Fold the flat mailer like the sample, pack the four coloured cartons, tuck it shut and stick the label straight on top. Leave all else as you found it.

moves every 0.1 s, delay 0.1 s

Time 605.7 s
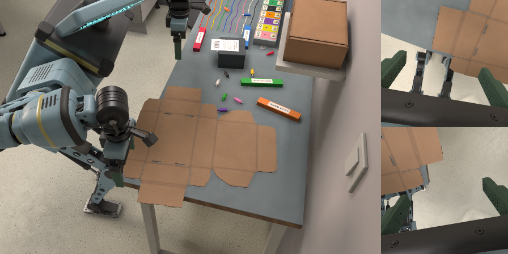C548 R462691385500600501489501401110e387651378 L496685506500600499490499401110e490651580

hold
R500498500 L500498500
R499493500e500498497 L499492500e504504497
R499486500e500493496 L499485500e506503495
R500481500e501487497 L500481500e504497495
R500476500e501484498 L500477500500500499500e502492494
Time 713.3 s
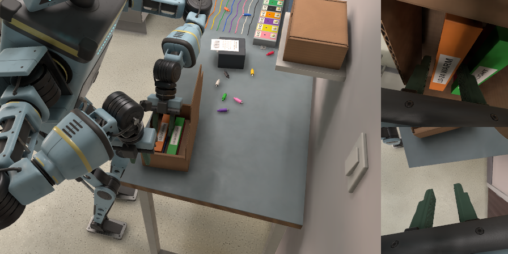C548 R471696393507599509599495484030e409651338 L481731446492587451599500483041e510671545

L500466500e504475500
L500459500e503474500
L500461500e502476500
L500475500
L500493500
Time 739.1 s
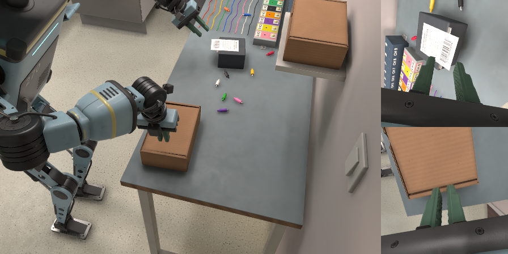C548 R485706421512598515598491481010e418640365 L518704559570571494429571506029e426648615

R500500500500500500497
hold
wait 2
L500500499
Le497515503
Re500500500 Le495530504
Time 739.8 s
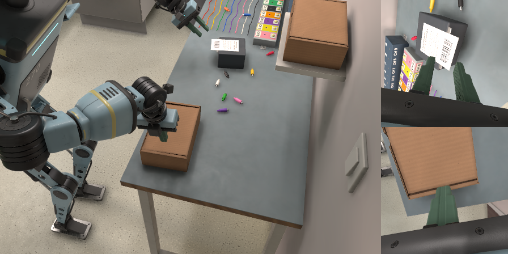C548 R485706421512598515598491481000e418640365 L518704559570571494429571506029e426648615

Le495535504
Le494529504
Le495523502
hold
L500499499499500499500e498510500
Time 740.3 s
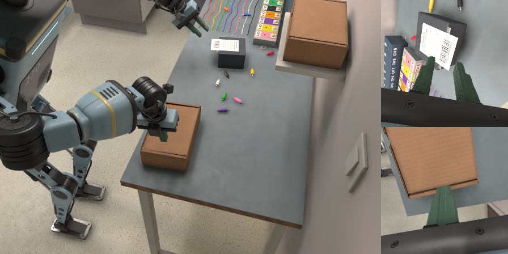C548 R484706421512598515598491481000e418640365 L518704559570571495429570506029e425660616

Le498514500
Le499514499
Le500512498
Le499513498
Le499514498
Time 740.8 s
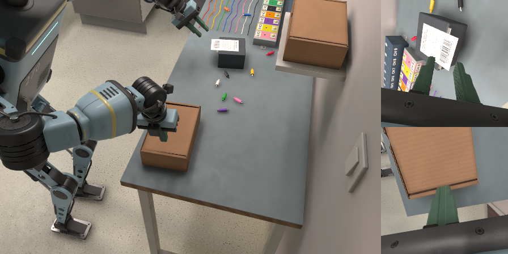C548 R485706421512598515598491481000e418640365 L518704559571571494430571506029e424666616

L500501500e499515497
Le500515496
Le499517496
Le499519495
Le499520494
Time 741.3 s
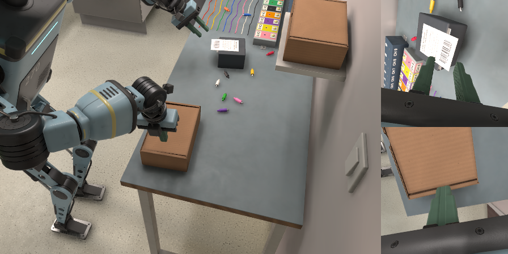C548 R485706421512598515598491481000e418640365 L518704559571571494430571506029e423674614

Le499521493
Le499523491
Le499524489
Le500525487
L501500499e500527485
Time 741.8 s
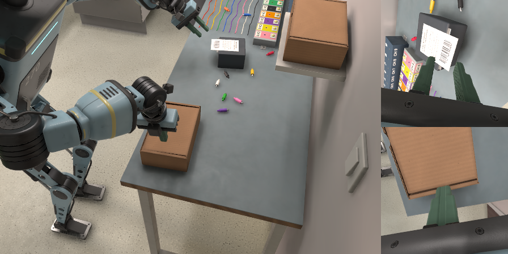C548 R485706421512598515598491481000e418640365 L518704559571571494430571506029e422686610

Le501528483
L500499500e500528480
Le500528478
Le501527476
L501503500500500498500e498527476
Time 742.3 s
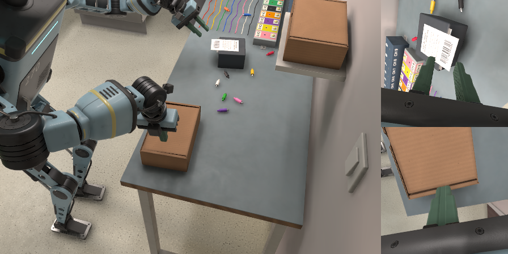C548 R485706421512598515598491481000e418639365 L518704559571571494430571506029e423701600

L504513501499500490500e481528485
L506525502498500481500
L507528503498500477500
L508525502497500477500
L512517500498500480500e472535462
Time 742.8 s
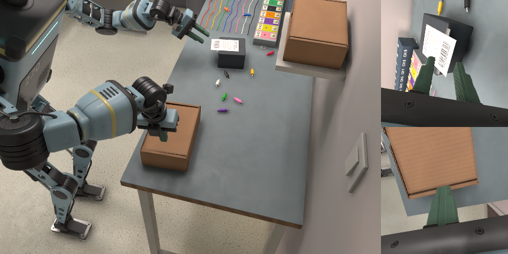C548 R485706421512598515598491481000e418640365 L520713560585552493448585505029e410717592

L516510499498500482500e484536444
L519506498498500483500e494525451
L520503498499500484470e501513466
L514501499499499489500e503506481
Le502502492
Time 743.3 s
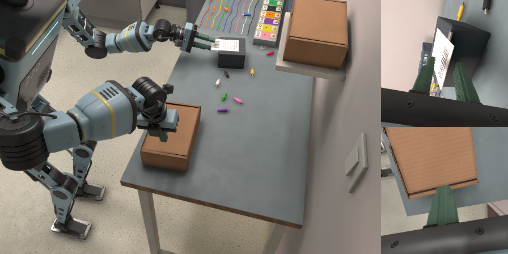C548 R485706421512598515598491481000e418640365 L529719560597521491479598502026e402731571

hold
L500500500
L498491500500500502500e502501494
L495477500e505501491
L491462499500501502500e508499497
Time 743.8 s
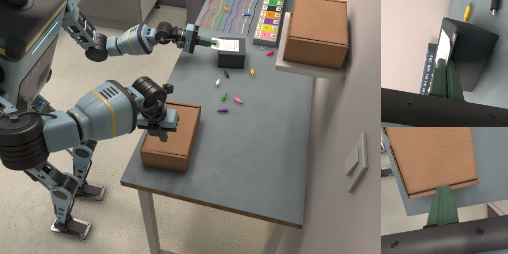C548 R485706421512598515598491481000e418640365 L530718560598518491482598502000e403731568

L489455497501502503500e512495506
L485461485502508505500
L480473469503515507500
L476486456504521508500
L473493449505525509500e509482533
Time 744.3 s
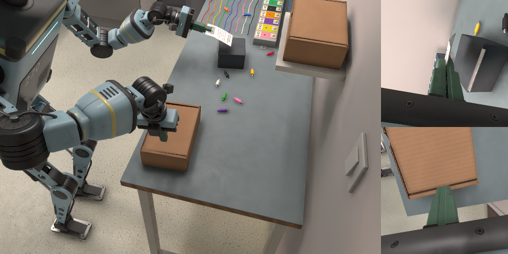C548 R485706421512598515598491481000e418640365 L523698553595526481475597507000e408728573

L471498446505526510500e513479531
L471499446505527510500
L471498446505527510500
L470498447505527510500
L472499447504527508500
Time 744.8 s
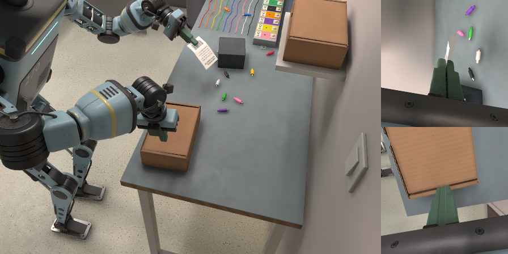C548 R485706421512598515598491481000e418640365 L508696524570545444467589530000e417719584

L475501446502527507500
L479503445498526505500
L483505446495525502500
L488509445492524500500
L492511445489523499500
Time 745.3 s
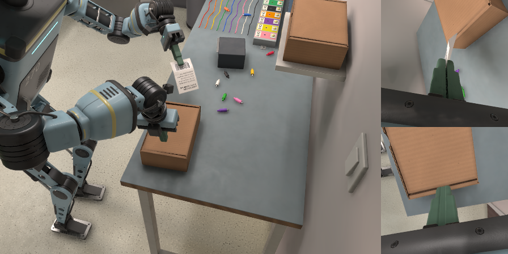C548 R485706421512598515598491481000e418640365 L496697494530551419477586545000e429715576

L495512445486523497500e508509457
L497513445484523496500e508507452
L498515445484522496500e510501450
L499514448484521496500e512493449
L498510465489515497500
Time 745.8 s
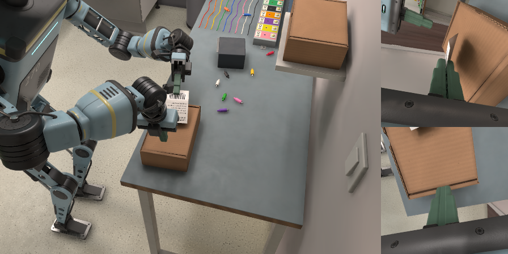C548 R485706421512598515598491481000e418640365 L493704464492527404498596527000e435718552

L499505486
hold
hold
L501500501500500500500
hold
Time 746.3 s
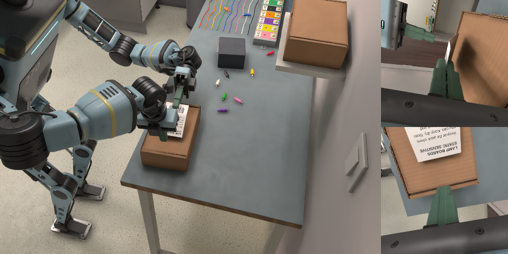C548 R485706421512598515598491481000e418640365 L493707455480517404504598517000e438716542

R501503504 L500502500
R503510517 L499509500503500500500
R505516527 L499516501505500499500
R507518530500501500500 L499519501506500499500
R506518527 L499517501505500499500
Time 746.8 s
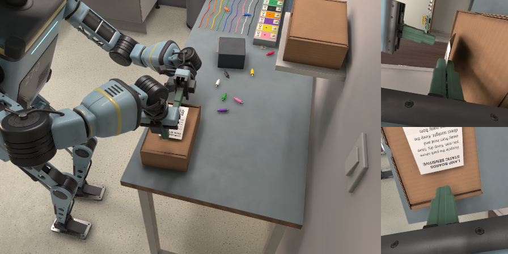C548 R486710428512598515598491481000e422641369 L492711455480521404504598520000e438716543

R504518518e511506514 L499509500
R502518510
R501517506
R500514503
R500508500
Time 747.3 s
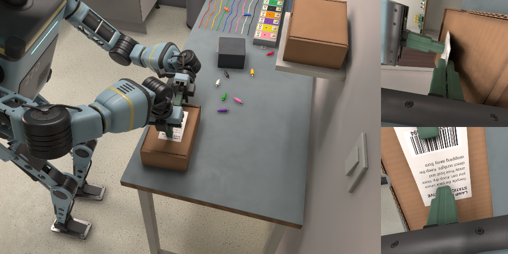C548 R488720437512598515598491480000e428646376 L492715455480525405505597525000e437716543

hold
hold
L501500501501500501513
hold
hold
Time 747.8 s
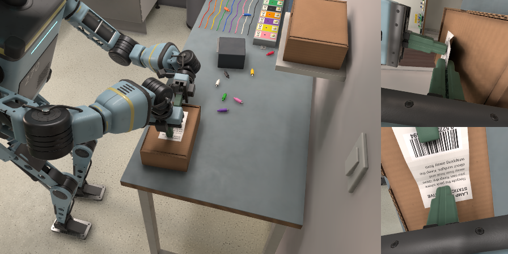C548 R488720437512598515598491480000e428646376 L492715455480526405506597525008e437716544

hold
L501500503
L503498511
L503496520
L498491526502500499500
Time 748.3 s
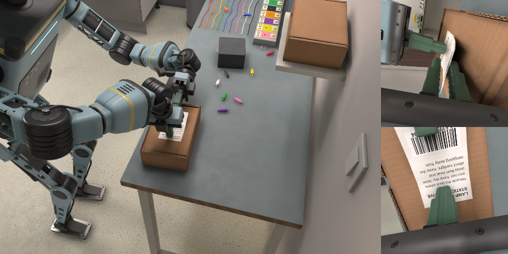C548 R488720437512598515598491480000e428646376 L492715457480526406505597526013e437716545

R500504502 L490486530505500499500
R502497508 L480478535508500499500e494502532
R503491516 L476477534508500498500
R505494523 L484486521505500499500
R505502521e509501516
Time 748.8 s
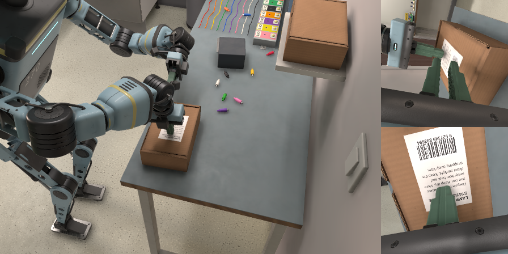C548 R488719441512598515598491480000e429646379 L485706474482536409507593535013e435717560

R503511511e506502511 L500500499
R501512503 L500500499500501500500
R500507500
R500504502
R501497508
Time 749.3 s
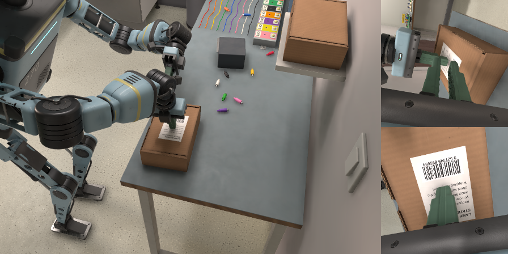C548 R490720447513598515598491480000e432646383 L483704475481538409508593537013e434716562

R503491517
R505494523
R504503521
R503510512
R502511503
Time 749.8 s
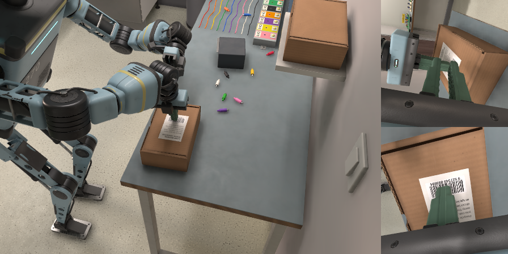C548 R491719455512598515598491480000e435646390 L483705475481538409508593537013e434716562

R500507499
hold
hold
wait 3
L502500500
hold
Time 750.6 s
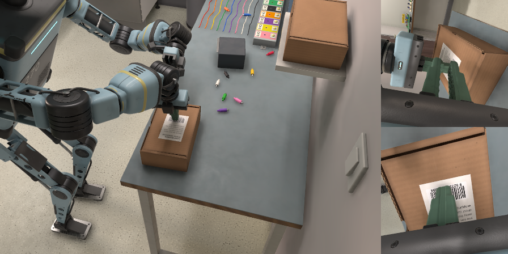C548 R491720456512598515598491480000e435647391 L483705475481538409508593537013e434716562

hold
R498486496500500500540e497489495 L501500500500500500540
R495467491500500500540e493478489 L501500500500500500540
R487464477501500499540e484476473 L500499500500500500540
R477475464501500498540 L499499500500500500527
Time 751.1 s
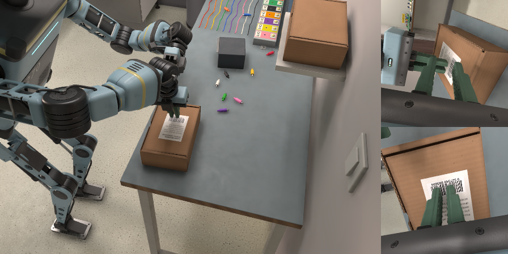C548 R491714454512598515598491480016e434643389 L484705475481537409508593537033e435716562

R473481456501500497530
R473484455501500497500 L500501499
R473484455500500498500
R472484455500499498500e460492462
R472484455500499497500
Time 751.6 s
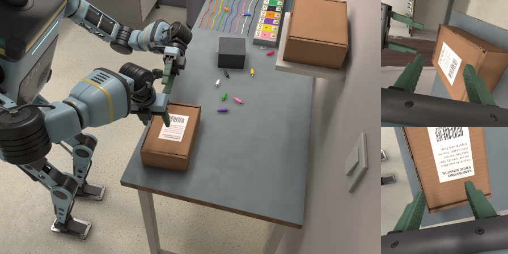C548 R477702431518597516597486480060e417637365 L484704475481537409508593537060e435716562

R475485459501500498500
R485492475500500499500
R495497492
hold
hold
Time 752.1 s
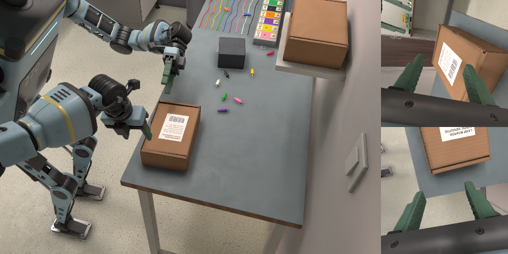C548 R467696415521596517596482481060e400636351 L484704475481537409508593537060e435716562

hold
hold
L499500500
hold
hold
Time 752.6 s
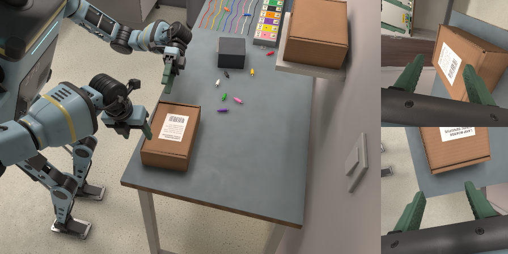C548 R467696415521596517597482481060e400636352 L484704475481537409508593537060e435716562

hold
hold
hold
hold
hold
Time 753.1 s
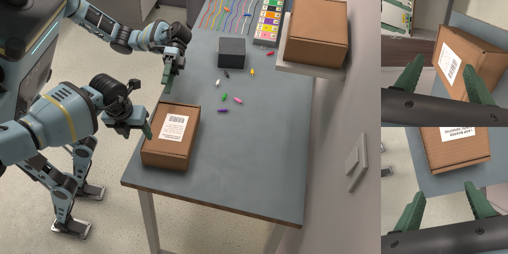C548 R467696415521596517597482481060e400636352 L483704475481537409508593537060e435716562

hold
hold
hold
hold
hold
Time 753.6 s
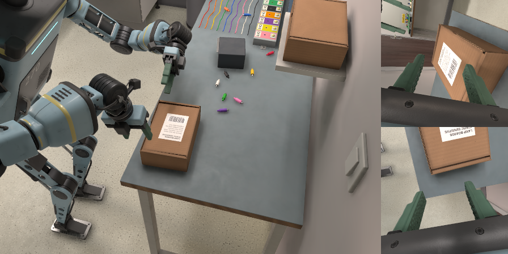C548 R467696415521596517597482481060e400636352 L483704475481537409508593537060e435716562

done
